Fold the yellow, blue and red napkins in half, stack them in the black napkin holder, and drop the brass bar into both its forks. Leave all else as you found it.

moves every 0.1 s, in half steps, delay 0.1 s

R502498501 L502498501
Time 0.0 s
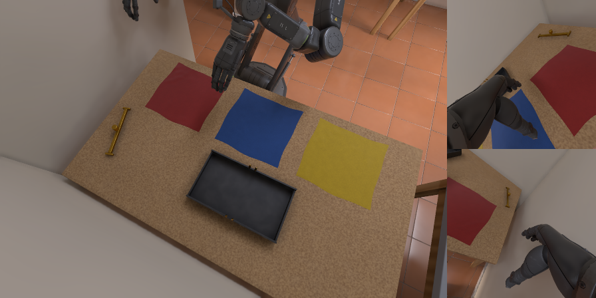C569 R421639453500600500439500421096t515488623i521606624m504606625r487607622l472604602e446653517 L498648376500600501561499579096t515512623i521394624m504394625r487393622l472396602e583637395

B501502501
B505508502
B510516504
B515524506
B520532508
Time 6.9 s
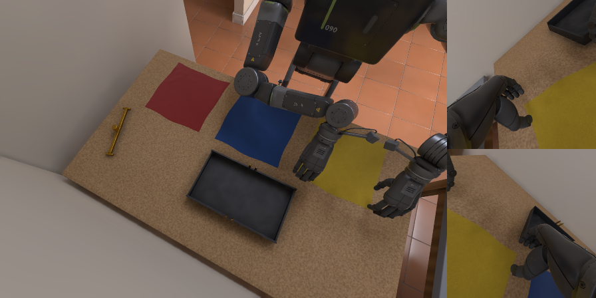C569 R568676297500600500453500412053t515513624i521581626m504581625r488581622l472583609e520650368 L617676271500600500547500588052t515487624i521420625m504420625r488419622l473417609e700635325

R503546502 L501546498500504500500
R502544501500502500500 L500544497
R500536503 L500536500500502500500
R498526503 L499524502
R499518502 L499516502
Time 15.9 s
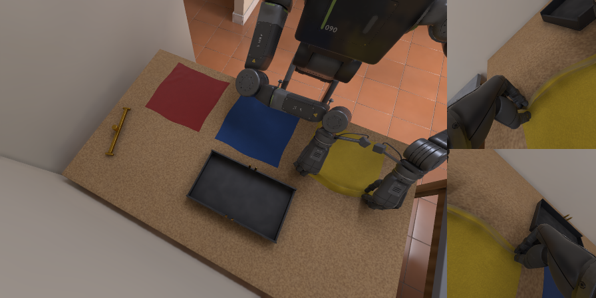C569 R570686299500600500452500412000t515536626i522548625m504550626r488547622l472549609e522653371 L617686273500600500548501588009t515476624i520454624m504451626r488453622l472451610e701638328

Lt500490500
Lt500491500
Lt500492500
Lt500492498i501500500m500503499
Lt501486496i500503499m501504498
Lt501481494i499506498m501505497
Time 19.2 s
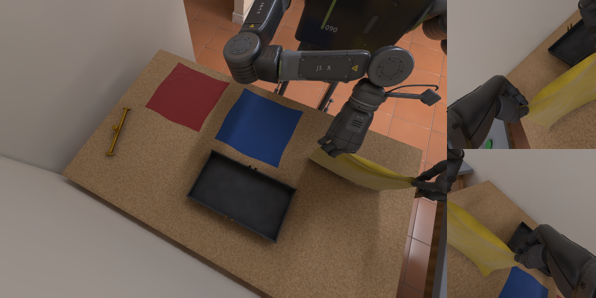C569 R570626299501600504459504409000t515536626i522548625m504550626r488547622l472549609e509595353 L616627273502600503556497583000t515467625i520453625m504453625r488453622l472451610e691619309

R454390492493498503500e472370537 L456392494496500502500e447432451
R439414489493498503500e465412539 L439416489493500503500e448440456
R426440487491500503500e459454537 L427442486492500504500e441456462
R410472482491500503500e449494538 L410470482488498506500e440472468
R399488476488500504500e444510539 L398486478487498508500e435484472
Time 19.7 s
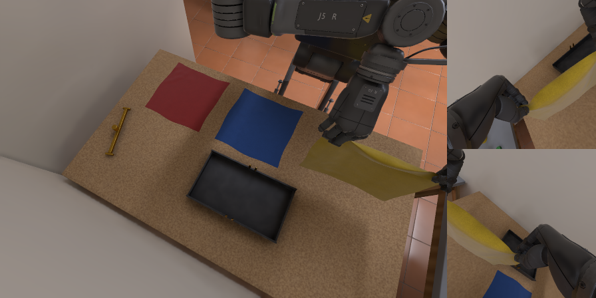C569 R557606295499600497460497408000t515536626i522548625m504549626r488547622l472549609e500576362 L603607270499600498556502583000t515467625i520453625m504453625r488453622l472451610e676607298

R391496475487498505500e438518544 L389496477487500508500
R383500475485498507500 L384498478487500508500
R381498475485500507500e441534547 L384498478486500510500
R382498474484500506500 L382498477486500510500
R383498475484500506500 L385500476486500510500
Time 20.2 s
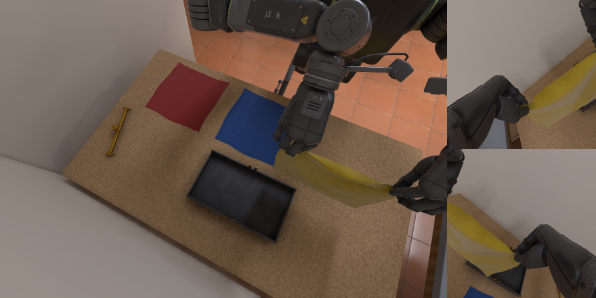C569 R530605289494599487461486409000t515536626i522548625m504549626r488547622l472549609e486583373 L576606264493599488555514583000t515467625i520453625m504453625r488453622l472451610e656606293

R383498475484500506500 L383498475486498510500
R383498475485500507500 L382498477486498510500
R385498473485498507500 L384498478486500510500
R386498474487500505500e473520535 L389498477486500510500
R394500477487500505500e477516533 L397498477487500508500e422488511
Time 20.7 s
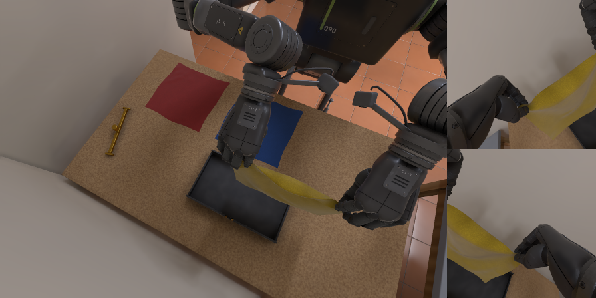C569 R501605281489596475463473411000t515536626i522548625m504549626r488547622l472549609e478588383 L548606257486596478553526581000t515467625i520453625m504453625r488453622l472451610e634606293

R409508480488500504500e483516525 L409508480488498506500
R425516482489500505500 L422516482490498508500
R437538485492500504500 L439538487494500505500
R452548489 L452548489495500504500
R469556496 L469558496
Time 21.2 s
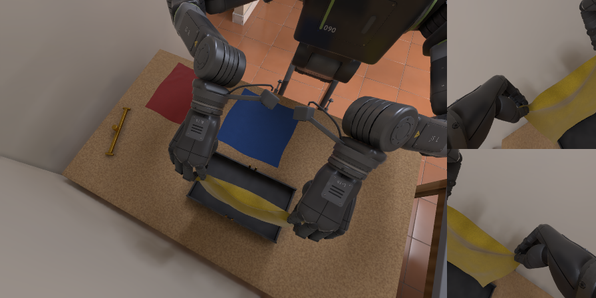C569 R481610277486594468464465414000t515536626i522548625m504549626r488547622l472549609e474594387 L527611252482594471551534579000t515467625i520453625m504453625r488453622l472451610e620607296

R487556505500500500500 L485558507500500500500
R506558523504500498500 L506558523506500499500
R520556541507500497500 L521556539507500497500
R529556552511500495500e486516531 L531558551509500494500
R532560559513500495500e485514536 L532560559512500494500
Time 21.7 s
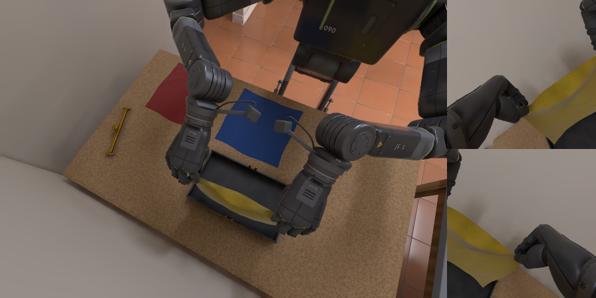C569 R480624281488595470464468413000t515536626i522548625m504549626r488547622l472549609e472600393 L526625257483595473551532580000t515467625i520453625m504453625r488453622l472451610e622615297

R533564562513500495500 L533564562512500494500
R534568563513500495500 L533568562512500494500
R535570561513500495500 L533570562513500492500
R535570561513500495500 L534570563513500492500
R534568560513500495500 L534568563513500492500
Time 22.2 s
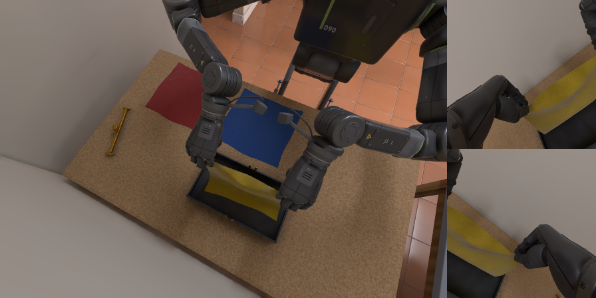C569 R487641296492598480462479410000t515536626i522548625m504549626r488547622l472549609e469605401 L534641272488598482553521582000t515467625i520453625m504453625r488453622l472451610e628626298

R531566561512500496500 L534566560512500494500
R527552548509500497500e495512521 L526552547509500494500
R519538535507500497500 L519538533506500495500
R512516518504500498500 L510518517
L507506507
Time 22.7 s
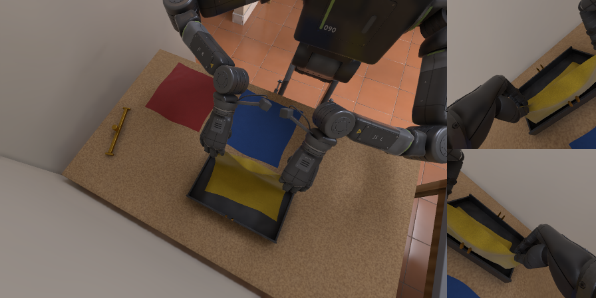C569 R493654307495599488462487409000t515536626i522548625m504549626r488547622l472549609e468609406 L540655283493599489553513584000t515467625i520453625m504453625r488453622l472451610e632633301

hold
hold
hold
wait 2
R506498499 L504498501
hold
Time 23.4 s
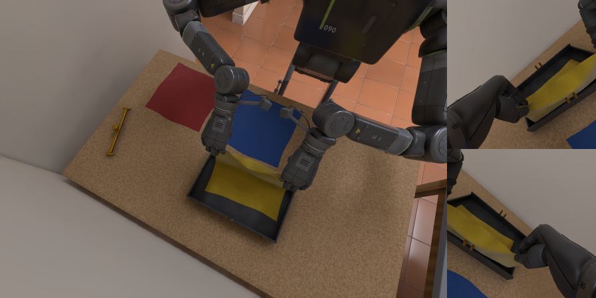C569 R494654308495599488462488408000t515536626i522548625m504549626r488547622l472549609e468609406 L540655284494599489554512584000t515467625i520453625m504453625r488453622l472451610e632633301

L506498499
hold
hold
hold
R501492496 L498492496
R497484491497500500500 L495484489499500502500
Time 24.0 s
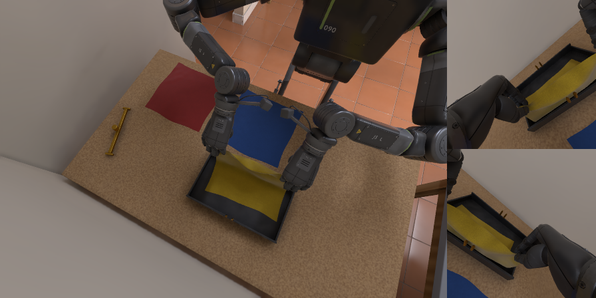C569 R494654307495599488462488408000t515536626i522548625m504549626r488547622l472549609e468609406 L540655283494599489553512584000t515467625i520453625m504453625r488453622l472451610e633633300

R492474480496500502500 L491474482498500503500
R488468472496500502500 L489468473495500504500
R484458464493500503500 L485460465494500505500
R480452459491500503500 L481452457492500504500
R475444451489500505500 L477444450491500506500
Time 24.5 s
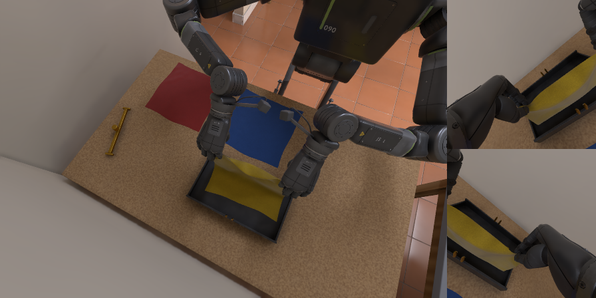C569 R490647300494599484462483409000t515536626i522548625m504549626r488547622l472549609e469607402 L537647276491599486553517583000t515467625i520453625m504453625r488453622l472451610e630628299

R476438444489500505500 L473438445490500508500
R472434442489500505500e512474462 L472434442490500508500
R472434442489500505500 L472434442490500508500
R471436443488500506500 L474436443490500508500
R473436445488500506500 L474436443488500506500e475456495
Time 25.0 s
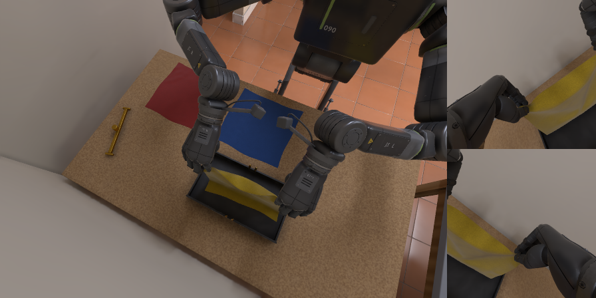C569 R482632286490597476463474411000t515536626i522548625m504549626r488547622l472549609e471602394 L529633262486597478552526581000t515467625i520453625m504453625r488453622l472451610e623620298

R478438448489500505500 L475438448488500506500
R479444456491500503500 L479444456491500506500
R484450464491500503500 L484454464494500505500
R487460469491500503500 L487460469494500505500
R492470477 L492470477493500503500
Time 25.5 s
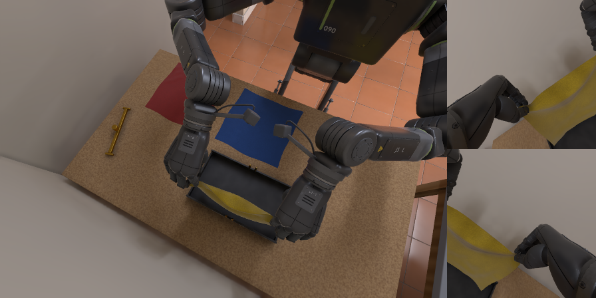C569 R477620275487594469464466413000t515536626i522548625m504549626r488547622l472549609e474598388 L523621251482594472551533579000t515467625i520453625m504453625r488453622l472451610e618611298

R494478484496500502500 L494476484495500504500
R499484492
L502494497499500502500
hold
hold
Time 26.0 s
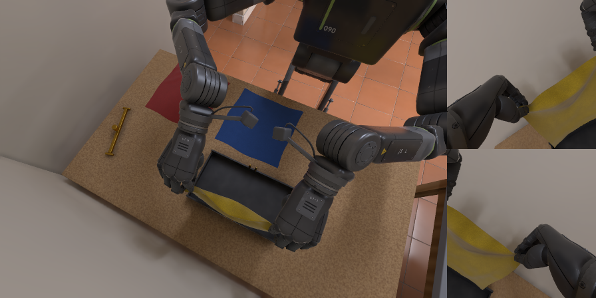C569 R476617273487593467464465414000t515536626i522548625m504549626r488547622l472549609e475597386 L522618248480593470550536579000t515467625i520453625m504453625r488453622l472451610e617610298

L503498502
hold
hold
L505498503
hold
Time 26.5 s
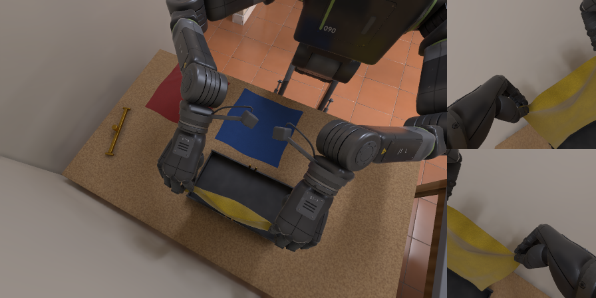C569 R476617273487593467464465414000t515536626i522548625m504549626r488547622l472549609e475597386 L522618249480593470550536579000t515467625i520453625m504453625r488453622l472451610e617610298

L503498502
hold
R502498501
hold
R504500505 L505500503
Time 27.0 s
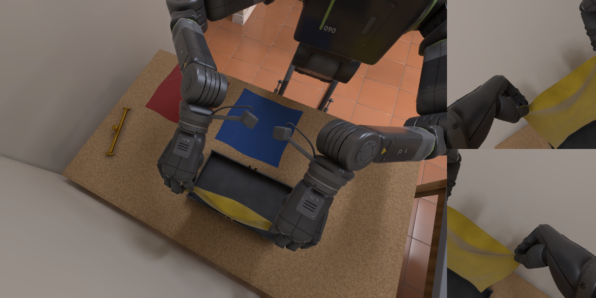C569 R476617273487593467464465414000t515536626i522548625m504549626r488547622l472549609e475597386 L522618249480593470550536579000t515467625i520453625m504453625r488453622l472451610e617610298

R508508510 L508508510501500498500
R512518521503500500500e493500514 L513520519504500498500
R519534533507500497500 L519534533507500497500
R524544543509500497500 L524546543508500496500
R529556549511500495500 L528556551509500494500
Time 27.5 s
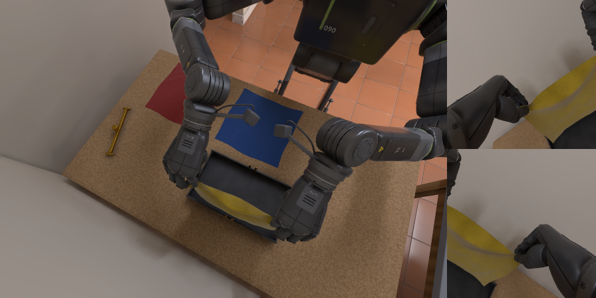C569 R479624278488595470464468412000t515536626i522548625m504549626r488547622l472549609e473599390 L525624254482595473551532580000t515467625i520453625m504453625r488453622l472451610e620615297

R529558552511500495500 L529558552510500492500
R530560555511500495500 L530560555510500492500e528534502
R532562559512500496500 L530564558510500492500e528534502
R532562559512500496500 L532564559509500494500
R532562556511500495500 L532562556511500495500
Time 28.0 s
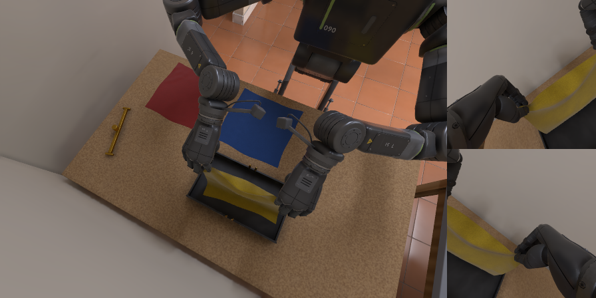C569 R485639292491597479463477410000t515536626i522548625m504549626r488547622l472549609e470604398 L532639267488597480553523582000t515467625i520453625m504453625r488453622l472451610e627623298

R532562556511500495500 L532562556511500495500
R530562555511500495500 L530562555510500492500
R530560555509500497500e495514525 L528560554509500494500
R527552548509500497500 L526552550509500494500
R523540538 L521540539
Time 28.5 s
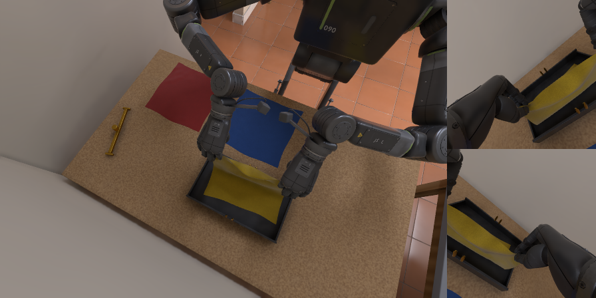C569 R492653305495599486462485409000t515536626i522548625m504549626r488547622l472549609e468609404 L539654280492599488553514583000t515467625i520453625m504453625r488453622l472451610e632632301

R514526525506500499500 L516526526505500496500
R508512513 L509512511
hold
hold
hold
hold
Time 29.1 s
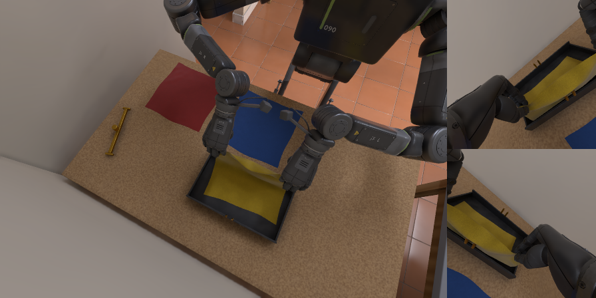C569 R494657308495599489462488408000t515536626i522548625m504549626r488547622l472549609e468610406 L541658284494599490554512584000t515467625i520453625m504453625r488453622l472451610e633635301

hold
L500496500
hold
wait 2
R500502490497500500500 L501502491499500502500
R494510477493500503500 L497510481
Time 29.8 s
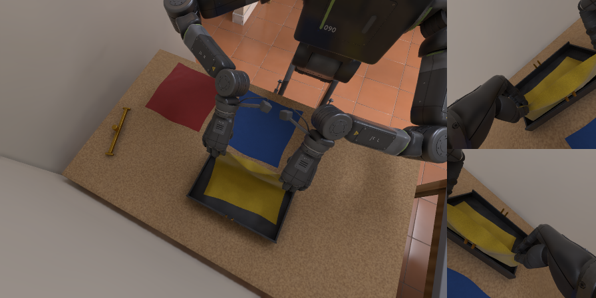C569 R494657307495599488462487408000t515536626i522548625m504549626r488547622l472549609e468610406 L540658283494599490554512584000t515467625i520453625m504453625r488453622l472451610e633635301

R488522458487500505500 L492520465496500502500
R482532446483500507500 L488528455495500504500
R477540435479500510500 L486534444494500505500e499504502
R476542430477500508500 L483540440493500507500e498504503
R478546431477500508500 L483544437488500506500e494508505
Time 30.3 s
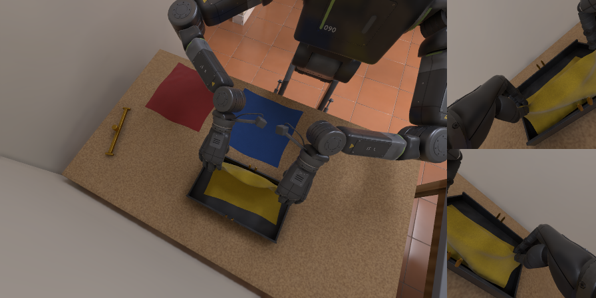C569 R489665294490596475463473411000t515536626i522548625m504549626r488547622l472549609e471617400 L536665272491599486553517583000t515467625i520453625m504453625r488453622l472451610e633636302

R478548434480500508500 L481550440487500508500
R482550449484502506500 L485550451488498506500
R487546466489506505500 L490546466491496506500
R494542488493510503500e517528485 L497542483495492504500
R498538499499510502500 L502540497499490502500
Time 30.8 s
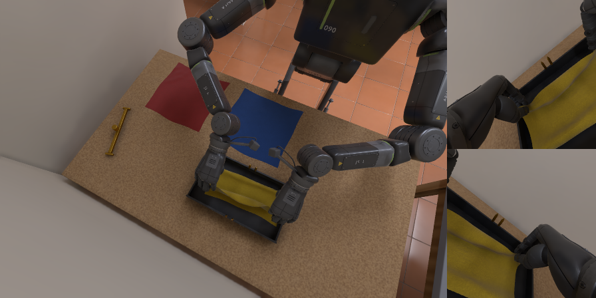C569 R484677282485593465462462416000t515536626i522548625m504549626r488547622l472549609e477626394 L533677261487597479550525583000t515467625i520453625m504453625r488453622l472451610e630640305

R499534504500510500500 L506534502500490500500
R501528506500508500500 L507530505500492500500
R502516504500506500500 L506518502500494500500
hold
hold
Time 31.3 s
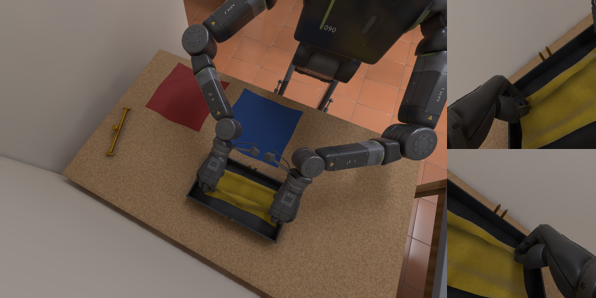C569 R484683283483593466457462418000t515536626i522548625m504549626r488547622l472549609e479630393 L534683261488597478545525586000t515467625i520453625m504453625r488453622l472451610e629643307

hold
hold
hold
R500500500 L502500501
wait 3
R500500500t501519494i499494498m500497498r500501500l500502500 L500500497t501485495i500506497m500503498r500499500l500498500
R498500496t501509497i499502500m500504499r499508500l498507501 L499498494t501493497i501497500m500495499r499492500l499492500
R497498493t500497498i499512501m500512499r500512500l499515501 L499496494t500501499i501488501m500488500r500488500l499486501
R497496493t500492499i499513500m501512499r500515500l501512500 L499496494t500505500i500486500m500487500r500485500l500485500
